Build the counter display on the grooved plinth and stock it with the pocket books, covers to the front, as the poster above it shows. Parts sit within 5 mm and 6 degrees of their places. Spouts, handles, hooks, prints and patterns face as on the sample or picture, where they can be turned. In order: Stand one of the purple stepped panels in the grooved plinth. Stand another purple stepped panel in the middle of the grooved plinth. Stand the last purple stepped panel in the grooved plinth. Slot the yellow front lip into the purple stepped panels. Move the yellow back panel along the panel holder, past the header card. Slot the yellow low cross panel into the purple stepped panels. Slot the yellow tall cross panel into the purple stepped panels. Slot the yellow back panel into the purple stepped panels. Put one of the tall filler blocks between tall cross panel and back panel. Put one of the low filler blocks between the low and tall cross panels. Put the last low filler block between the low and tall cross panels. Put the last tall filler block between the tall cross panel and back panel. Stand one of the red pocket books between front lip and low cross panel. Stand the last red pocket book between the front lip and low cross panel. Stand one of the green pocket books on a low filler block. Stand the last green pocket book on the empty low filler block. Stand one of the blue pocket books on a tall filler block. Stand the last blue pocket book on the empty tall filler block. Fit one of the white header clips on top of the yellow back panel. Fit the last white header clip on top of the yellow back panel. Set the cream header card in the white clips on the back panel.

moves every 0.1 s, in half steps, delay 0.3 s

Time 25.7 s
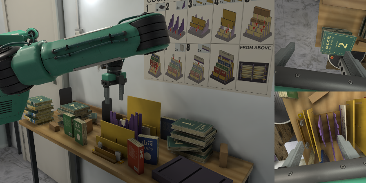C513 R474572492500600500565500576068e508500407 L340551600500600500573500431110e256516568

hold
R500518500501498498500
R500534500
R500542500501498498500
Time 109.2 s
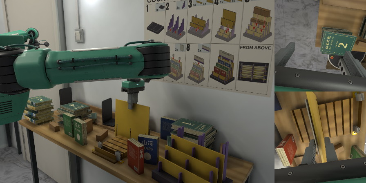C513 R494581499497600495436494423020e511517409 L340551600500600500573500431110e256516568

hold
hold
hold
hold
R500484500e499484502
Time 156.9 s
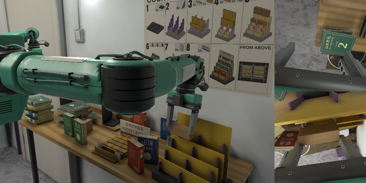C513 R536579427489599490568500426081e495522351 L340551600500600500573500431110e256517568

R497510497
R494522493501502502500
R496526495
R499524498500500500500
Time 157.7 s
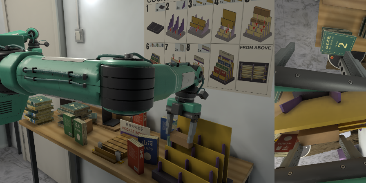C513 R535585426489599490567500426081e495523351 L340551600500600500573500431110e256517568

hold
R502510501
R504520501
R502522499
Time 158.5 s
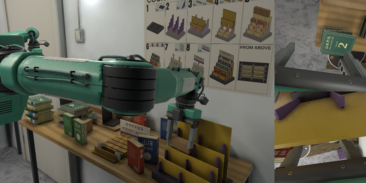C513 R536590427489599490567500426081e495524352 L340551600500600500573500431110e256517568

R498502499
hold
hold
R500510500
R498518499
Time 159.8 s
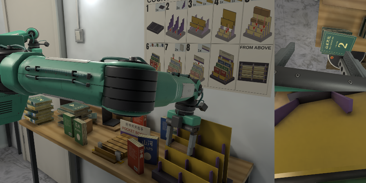C513 R536595427489599490567500426081e496525352 L340551600500600500573500431110e256517568

R498502499
hold
hold
hold
R499482498
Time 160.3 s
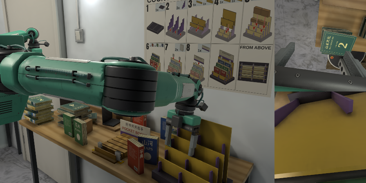C513 R536595427489599490567500426091e496525353 L340551600500600500573500431110e256517568

R499462498
R499450498
R496446501500498500503
R483442515500490500500
R467446532502482499500
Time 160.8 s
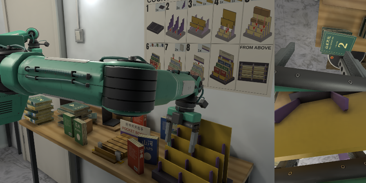C513 R536591427489599490567500426091e495524352 L340551600500600500573500431110e256517568

R448470552501470498500e510488520
R431496565501462498500e517490531
R426508572504458499500e520492536
R426510572504458501500
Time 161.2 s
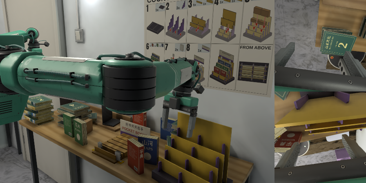C513 R532579431490599490573500431094e495523352 L340551600500600500573500431110e256517568

R424510571504458499500
R424510571504458499500
R426510572504458501500e526494563
R426510572504458501500e525492570
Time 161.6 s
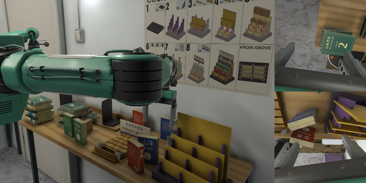C513 R517579446495599489590500457094e500521360 L340551600500600500573500431110e256517568

R426508572504458501500e524494572
R426508572504458501500e522494579
R424510571504458501500
R424510572504458501500
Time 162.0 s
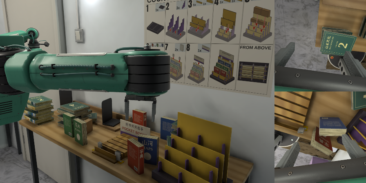C513 R498581464499600490600500493094e507520378 L340551600500600500573500431110e256517568

R426508572504458501500
R426510570504458501500
R426510570505458503500e501498595
R424510572505458503500e496496599
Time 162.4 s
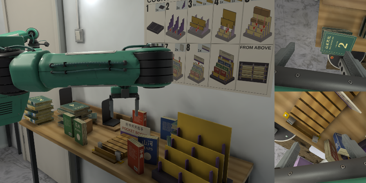C513 R482583481502600493597500525094e510520399 L340551600500600500573500431110e256518568

R424508572505458503500e489502603
R424510571505458503500e482506602
R426510572505460503500
R426510570503458503500
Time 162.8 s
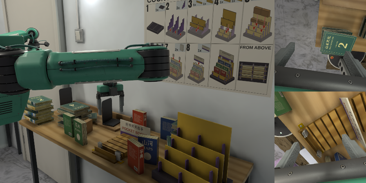C513 R467584495503600496585500552094e510520415 L340551600500600500573500431110e256517568

R426510570503458503500
R428512570505460503500e463508591
R435530559504464501500e463514578
R449548547502472501500e469526560
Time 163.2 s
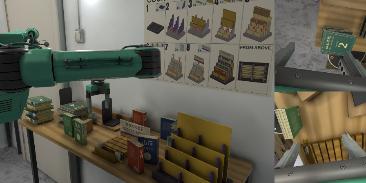C513 R450586511501600498564501577094e505522438 L340551600500600500573500431110e256516568

R469558529501482502500e478534539 Le502494499
R485556512502492501500e490530515
R494536502
hold
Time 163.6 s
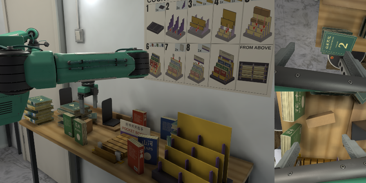C513 R436593525501600499541500591094e497526456 L340551600500600500573500431110e256518568

R499502498500500500500
hold
R499504498
R501514498500498500500
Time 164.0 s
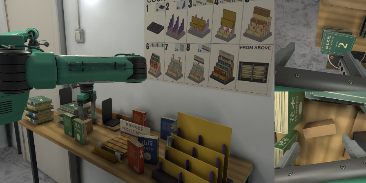C513 R434600527500600500537500593094e496531458 L340551600500600500573500431110e256516568

R501528498
R501534498
R501532498
R499524498
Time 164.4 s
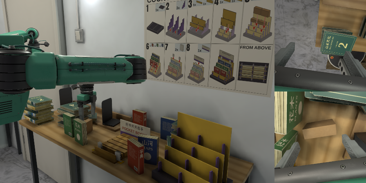C513 R434603527500600500536500593094e495531458 L340551600500600500573500431110e256516568

R499514498
R499506498
R499504498
R499504498501500498482
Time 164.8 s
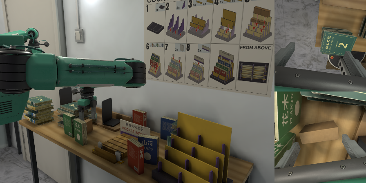C513 R434609527500600500536500593094e495535458 L340551600500600500573500431110e256516568

hold
R499500498500500500500
hold
hold
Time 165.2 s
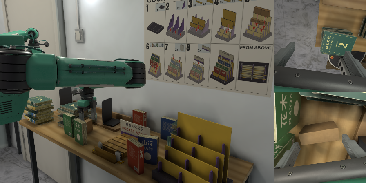C513 R434609527501600500536500593084e495536459 L340551600500600500573500431110e256516568

R499502498500500500494
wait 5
R501502496
hold
hold
hold
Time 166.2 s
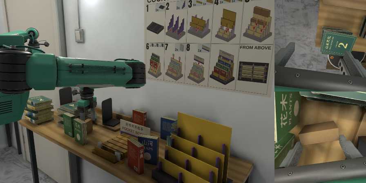C513 R434609527501600500536500593081e495536458 L340551600500600500573500431110e256516568

R499484498
R499464498
R500440500
R499420498e507448496
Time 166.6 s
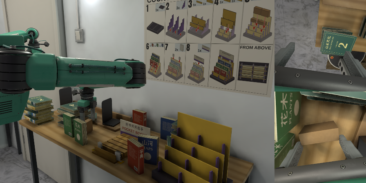C513 R434609527501600500536500593081e495536458 L340551600500600500573500431110e256516568

R501406496e509440494
R506400490500504500500e509444487 Le502500501
R513402478500510500500e512446476
R522410465500516500500e520448459
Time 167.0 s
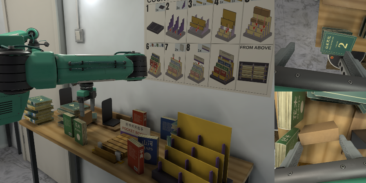C513 R434591526501600500537500593081e496525457 L340551600500600500573500431110e256517568

R533426445498524501500e527460441
R543446430498530501500e533470423
R551468420498536501500e535478408
R555484414498540501500e533490400
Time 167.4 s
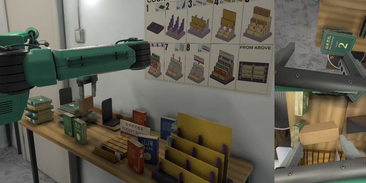C513 R438573521501600500545499589081e499516452 L340551600500600500573500431110e256517568

R557494414498540501500e529496393
R560496415498540501500
R562494417498542501500
R565494420499542498500
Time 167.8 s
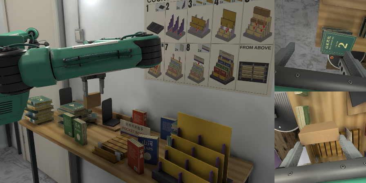C513 R451566501500600500571500570081e508512426 L340551600500600500573500431110e256517568

R568496421499540498500
R571496425498540501500e494502388
R573494426498542501500
R574494428498542499500
